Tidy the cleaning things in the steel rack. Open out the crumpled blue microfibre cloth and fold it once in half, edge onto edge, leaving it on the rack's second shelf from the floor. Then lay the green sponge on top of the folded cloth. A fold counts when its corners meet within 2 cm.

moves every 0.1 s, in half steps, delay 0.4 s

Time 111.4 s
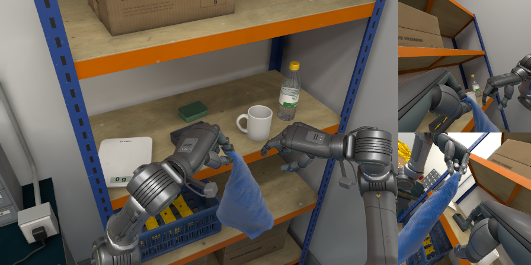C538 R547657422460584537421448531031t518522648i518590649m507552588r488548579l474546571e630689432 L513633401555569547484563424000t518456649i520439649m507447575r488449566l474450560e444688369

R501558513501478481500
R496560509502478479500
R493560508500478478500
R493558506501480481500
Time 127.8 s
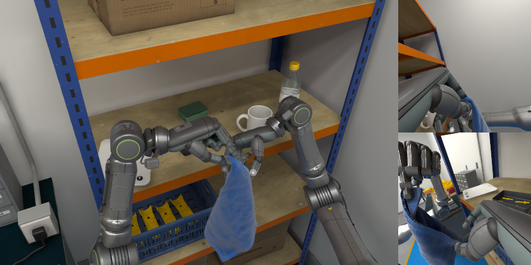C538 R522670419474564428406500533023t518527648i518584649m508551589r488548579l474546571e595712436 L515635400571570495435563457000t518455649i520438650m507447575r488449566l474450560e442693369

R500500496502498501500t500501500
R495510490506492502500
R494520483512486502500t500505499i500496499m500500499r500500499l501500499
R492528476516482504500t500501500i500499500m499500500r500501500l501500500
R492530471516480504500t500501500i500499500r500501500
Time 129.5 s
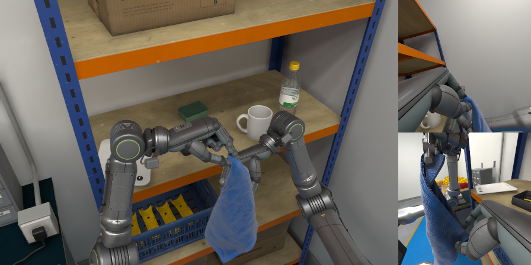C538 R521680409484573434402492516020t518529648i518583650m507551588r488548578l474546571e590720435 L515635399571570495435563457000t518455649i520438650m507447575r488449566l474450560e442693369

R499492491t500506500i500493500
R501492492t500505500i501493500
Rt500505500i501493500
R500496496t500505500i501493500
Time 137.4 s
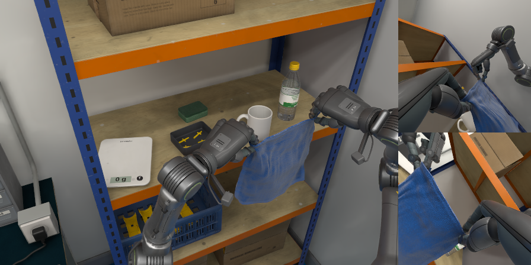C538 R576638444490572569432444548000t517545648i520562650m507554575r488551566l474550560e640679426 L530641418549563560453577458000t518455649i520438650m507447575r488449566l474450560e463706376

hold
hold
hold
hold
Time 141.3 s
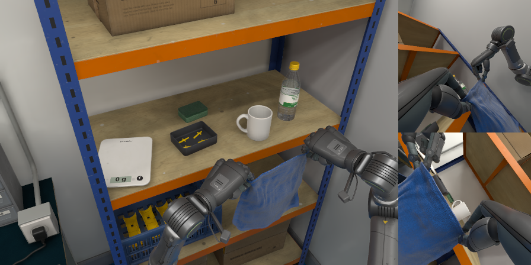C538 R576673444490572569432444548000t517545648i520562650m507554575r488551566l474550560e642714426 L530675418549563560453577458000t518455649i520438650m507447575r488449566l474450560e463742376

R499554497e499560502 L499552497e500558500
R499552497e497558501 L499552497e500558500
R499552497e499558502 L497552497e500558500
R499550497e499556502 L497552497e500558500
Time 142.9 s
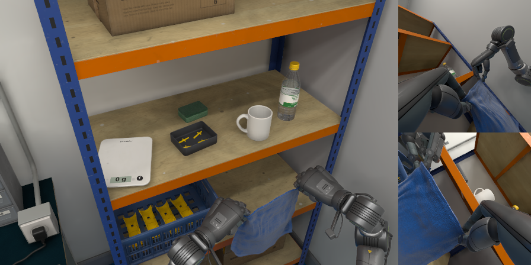C538 R576710444490572569432445548000t517545648i520562650m507554575r488551566l474550560e640751426 L530712418549563560453577458000t518455649i520438650m507447575r488449566l474450560e463778376

hold
hold
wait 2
R503500510503506503500 L501500509503496497500
R506500524508512507500 L504502523504492495500
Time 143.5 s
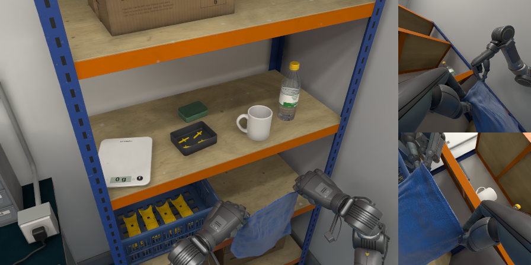C538 R576712444490572569432445548000t517545648i520562650m507554575r488551566l474550560e640752426 L530714418549563560453577458000t518455649i520438650m507447575r488449566l474450560e463780376

R509504542515522512500 L508504542507488492500
R511506554520526514500 L509506555510486491500
R512508564525530518500 L511506566511484487500
R513508572526530521500 L511506573512482485500
R512508575529528524500 L509506576512482485500
R511508577530526527500 L507506578514482486500
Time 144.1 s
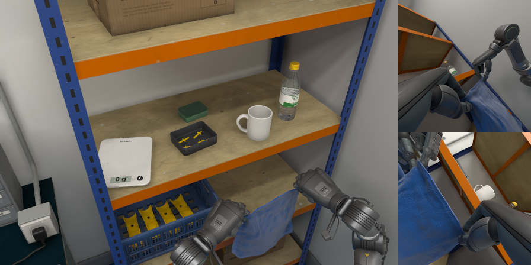C538 R578712449492568573439439550000t517545648i520562650m507554575r488551566l474550560e640757427 L531715423548560564457580458000t518455649i520438650m507447575r488449566l474450560e467784377

R506508579534522528500 L503508581514484486500
R501508582534518528500 L498508583514484486500
R496508584537514527500 L493506585513484488500
R490508586539512528500 L486506587512484492500
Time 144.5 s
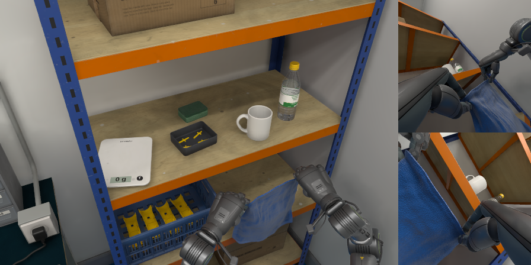C538 R580713463498555583457424549000t517545648i520562650m507554575r488551566l474550560e639769429 L532715436546552572468586460000t518455649i520438650m507447575r488449566l474450560e476791377

R483510594539508526500 L477504594511482498500
R474510601537506525500 L470504600512480502500
R465508607531504520500 L462502605510478506500
R456506608522504515500 L455502605510478508500
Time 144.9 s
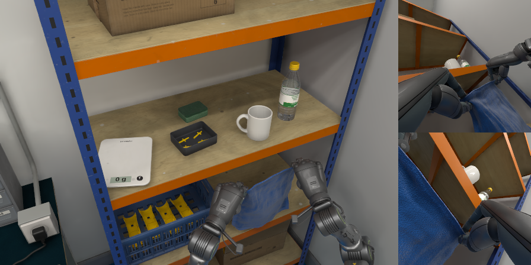C538 R580714478499538593476410536000t517545648i520562650m507554575r488551566l474550560e636786431 L532717452542543580478590463000t518455649i520438650m507447575r488449566l474450560e482795377

R453504606 L449500605507478509500
R450502607504504501500 L447500604507480509500
R448502607498502499500 L446504606505480508500
R447504604493502497500 L446504606503482508500
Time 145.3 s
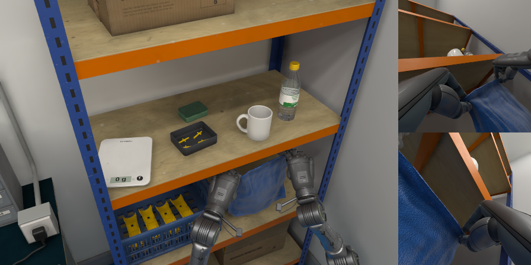C538 R576715496498519598490402519000t517545648i520563650m507554575r488551566l474550560e624802432 L526718470532539586480592466000t518455649i520438650m507447575r488449566l474450560e482792377

R447502598491500495500 L449504598500482504500
R453500589491500495500 L453502589499484504500
R461500573 L459500572497486503500
R468502556494500498500 L468500556494488504500
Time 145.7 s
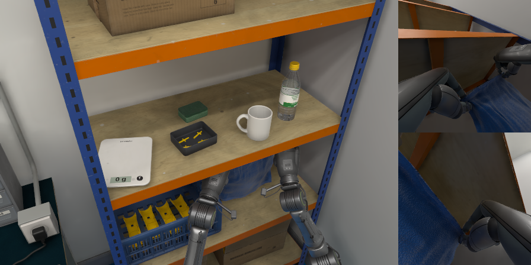C538 R567716514500518598492402517000t517545648i520562650m507554575r488551566l474550560e609802434 L517719489520538590479592466000t518455649i520438650m507447575r488449566l474450560e481782378

R481500533 L479498533495492502500
L488496515496494500500
R497496503 L493496502
hold
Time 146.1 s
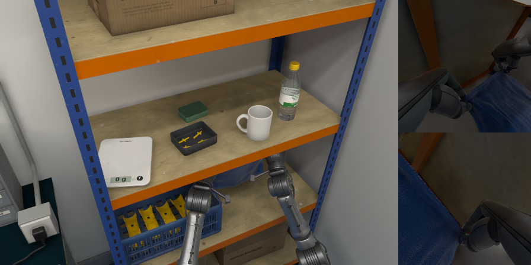C538 R560717529501522597489403522000t517545648i520562650m507554575r488551566l474550560e599797435 L510720505512540591479590462000t518455649i520438650m507447575r488449566l474450560e482767378

hold
hold
hold
L498496495
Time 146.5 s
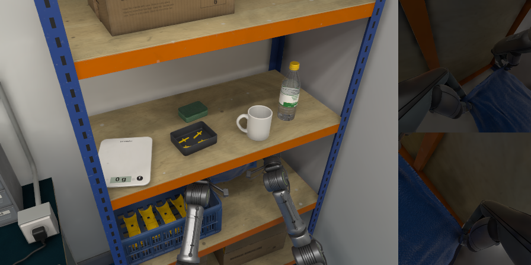C538 R558717533501524597489403524000t517545648i520562650m507554575r488551566l474550560e597795435 L508720508508543590480589459000t518455649i520438650m507447575r488449566l474450560e483762378

hold
L498496495
hold
hold
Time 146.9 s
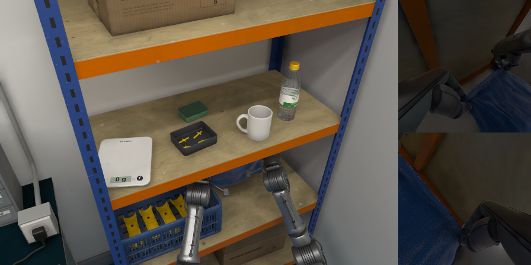C538 R558717533501524597489403524000t517545648i520562650m507554575r488551566l474550560e597795435 L508720508508543590480589459000t518455649i520438650m507447575r488449566l474450560e483762378

hold
hold
hold
hold
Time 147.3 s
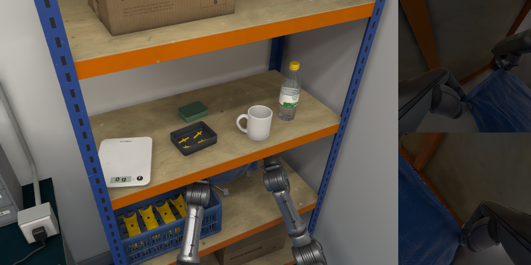C538 R558717533501524597489403524000t517545648i520562650m507554575r488551566l474550560e597795435 L507720508508543590480589459000t518455649i520438650m507447575r488449566l474450560e483762378

L500496496
hold
hold
hold
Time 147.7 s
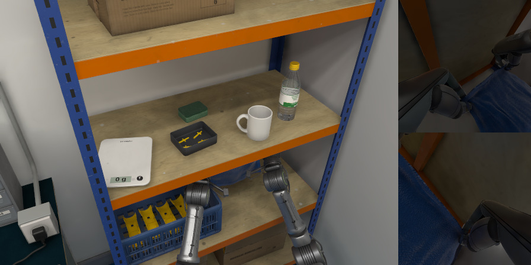C538 R558717533501524597489403524000t517545648i520562650m507554575r488551566l474550560e597795435 L507720508508543590480589459000t518455649i520438650m507447575r488449566l474450560e483762378

hold
hold
hold
hold
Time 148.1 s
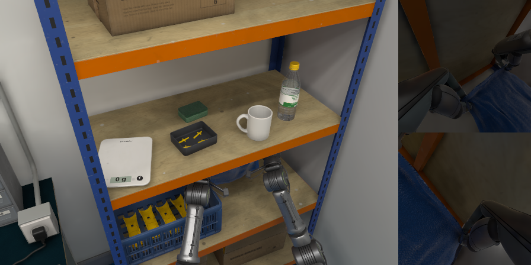C538 R558717533501524597489403524000t517545648i520562650m507554575r488551566l474550560e597795435 L508720508508543590480589459000t518455649i520438650m507447575r488449566l474450560e483762378

hold
hold
hold
hold
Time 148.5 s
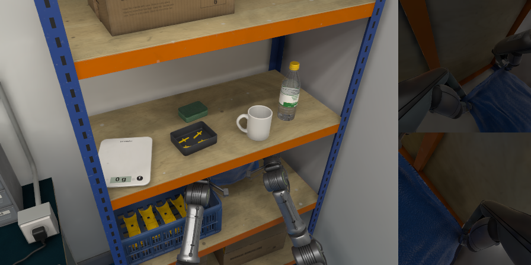C538 R558717533501524597489403524000t517545648i520562650m507554575r488551566l474550560e597795435 L507720508508543590480589459000t518455649i520438650m507447575r488449566l474450560e483762377

hold
hold
hold
hold
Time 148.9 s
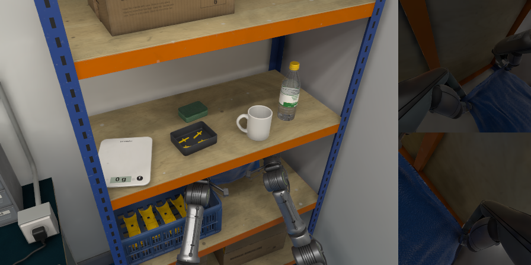C538 R558717533501524597489403524000t517545648i520562650m507554575r488551566l474550560e597795435 L507720508508543590480589459000t518455649i520438650m507447575r488449566l474450560e483762377

hold
hold
hold
hold
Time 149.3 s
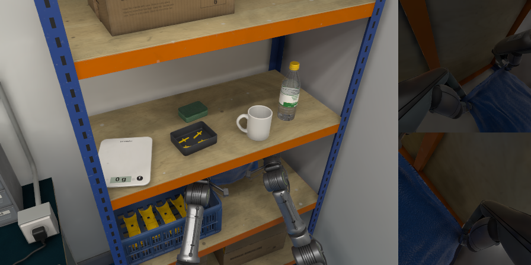C538 R558717533501524597489403524000t517545648i520562650m507554575r488551566l474550560e597795435 L507720508508543590480589459000t518455649i520438650m507447575r488449566l474450560e483762377

hold
hold
hold
hold
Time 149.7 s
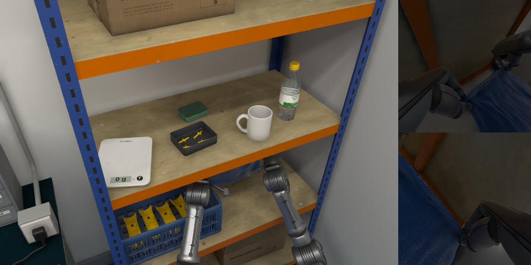C538 R558717533501524597489403524000t517545648i520562650m507554575r488551566l474550560e597795435 L508720508508543590480589459000t518455649i520438650m507447575r488449566l474450560e483762377

hold
hold
hold
hold
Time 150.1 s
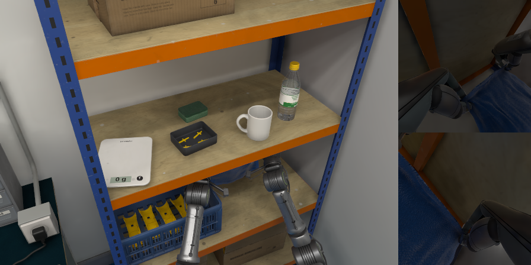C538 R558717533501524597489403524000t517545648i520562650m507554575r488551566l474550560e597795435 L508720508508543590480589459000t518455649i520438650m507447575r488449566l474450560e483762378

hold
hold
hold
hold
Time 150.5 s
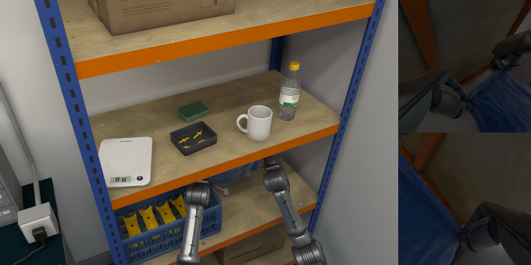C538 R558717533501524597489403524000t517545648i520562650m507554575r488551566l474550560e597795435 L508720508508543590480589459000t518455649i520438650m507447575r488449566l474450560e483762378

hold
hold
hold
hold
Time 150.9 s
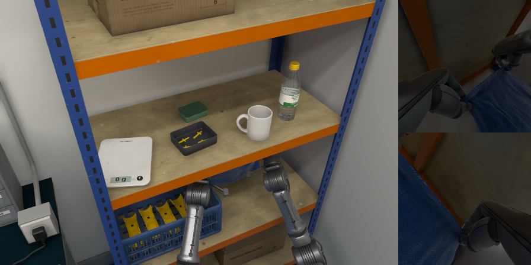C538 R558717533501524597489403524000t517545648i520562650m507554575r488551566l474550560e597795435 L508720508508543590480589459000t518455649i520438650m507447575r488449566l474450560e483762378

R500498496 L500500494
R506508485498500499500 L506508485492502503500
R511522472494500498500 L512518475480504507500
R519536456491502496500 L520528460470506512500
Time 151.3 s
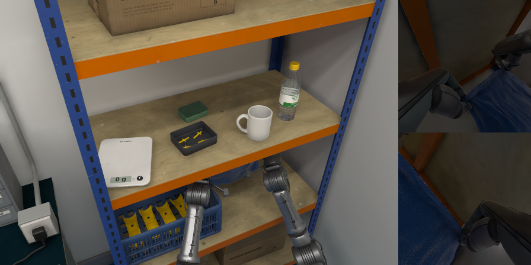C538 R558717533501524597489403524000t517545648i520562650m507554575r488551566l474550560e597795435 L508720508508543590480589459000t518455649i520438650m507447575r488449566l474450560e483762378

R526542444489504496500 L526536448463508513500
R529546436489504496500 L531540441463508513500
R532546433489504496500 L534540438463510512500
R534542429487502495500 L535536436468512511500
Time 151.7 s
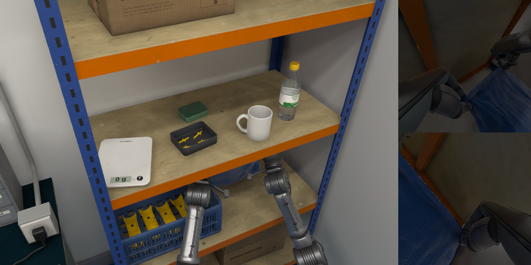C538 R560721529502526596488404526000t517545648i520562650m507554575r488551566l474550560e600799434 L509723505508551586476584452000t518455649i520438650m507447575r488449566l474450560e482764378

R534540428487504495500 L536534435470516510500
R535540426487504495500 L537536433472518511500
R534540428486504497500 L537536433476520512500
R534540428486504497500 L537536433480522514500
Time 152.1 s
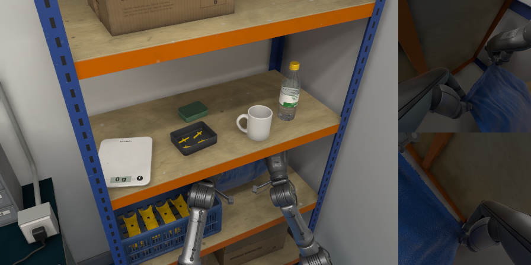C538 R565730518504532595487406533000t517545648i520562650m507554575r488551566l474550560e608806433 L515732494508569572467570437000t518455649i520438650m507447575r488449566l474450560e482767378

R535538426487504495500 L539534433485526516500
R535538426487504495500 L537536433489530517500
R536538428485504494500 L537538433497532520500
R531542435484502496500 L533542438502536522500
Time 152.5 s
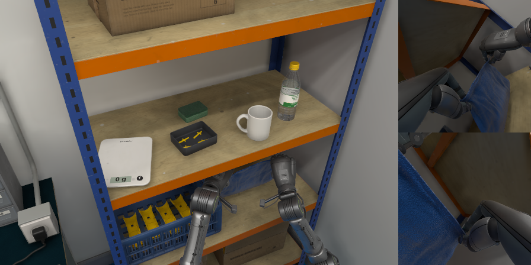C538 R572737505507539592485409540000t517545648i520562650m507554575r488551566l474550560e617810431 L521739482510579561455558432000t518455649i520438650m507447575r488449566l474450560e482771378

R527546442484502496500 L528548444508538523500
R519550451486502497500 L522550455512538524500
R515550461486502497500 L517552462517536524500
R510550468486502497500 L512552468519536522500
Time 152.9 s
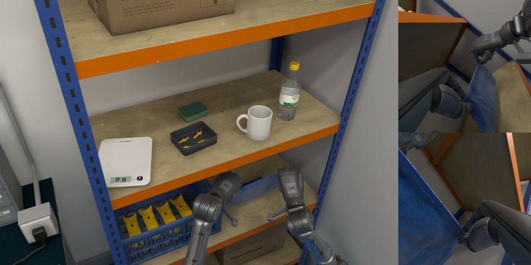C538 R578745493510545588483413547000t517545648i520562650m507554575r488551566l474550560e626812428 L528746471511581557437550440000t518455649i520438650m507447575r488449566l474450560e483779378

R510550469486502497500 L512552470522536521500
R510552469485502499500 L512556470523536519500
R510556468484500498500 L510558468523538518500
R513562462482500497500 L509566465520538510500
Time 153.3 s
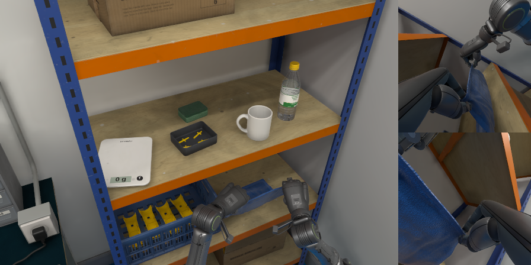C538 R581754485512552585482417553000t517545648i520562650m507554575r488551566l474550560e631815426 L531755464512578562420544460000t518455649i520438650m507447575r488449566l474450560e483790377

R514568458482502497500 L509570461516538502500
R515570456479502498500 L509574459513536494500
R514568458481502499500 L509570461508534490500
R513558462484502498500 L508560467504528489500
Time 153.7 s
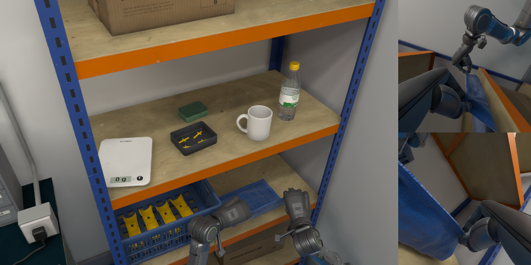C538 R583765480513559580482423560000t517545648i520562650m507554575r488551566l474550560e635818424 L533765459518570569409539485000t518455649i520438650m507447575r488449566l474450560e483802375

R510546469485502499500 L506548472501520492500
R505528481 L505528482500512494500
hold
hold
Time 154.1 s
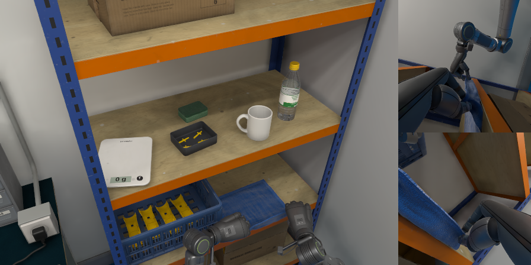C538 R586778472514567573482429568000t517545648i520562650m507554575r488551566l474550560e639823420 L536777452535564568410542506000t518455649i520437650m507447575r488449566l474450560e483816371

hold
hold
L499498497
hold
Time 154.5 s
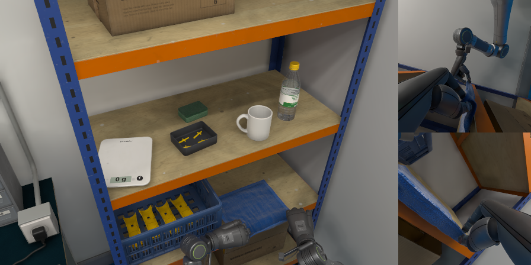C538 R586782470515570570482432571000t517545648i520562650m507554575r488551566l474550560e640824419 L537781450540563567411545511000t518455649i520437650m507447575r488449566l474450560e483820369

R500496500
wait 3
R498480510497500501500 L498482510498492499500
R495464524494502504500 L496464522496484499500
R492444538492504505500 L494448532493476502500
R487438544491504507500 L493444536492474503500
R487434551490506509500 L495440536489472506500
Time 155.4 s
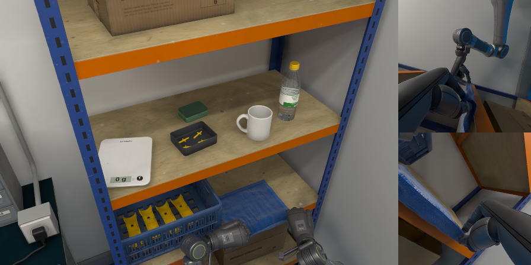C538 R586781470515570570482433572000t517545648i520562650m507554575r488551566l474550560e640823420 L537781451539563567411545509000t518455649i520437650m507447575r488449566l474450560e483820369

R485436554490504509500 L496438533487472506500
R485440556489504511500 L497438529481472504500
R483446556488504508500 L498440527475472497500
R484454554488504508500 L498446523471472491500
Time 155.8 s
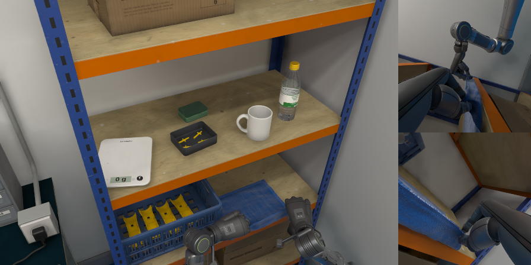C538 R585772478513575565486437576000t517545648i520562650m507554575r488551566l474550560e634813426 L535772457528568568410544494000t518455649i520438650m507447575r488449566l474450560e483810373

R483462549491504507500 L498452521470472484500
R484468547491504507500 L497458518471470480500
R485472546491502507500 L497462520472470478500
R485474546491502507500 L496464522473470477500
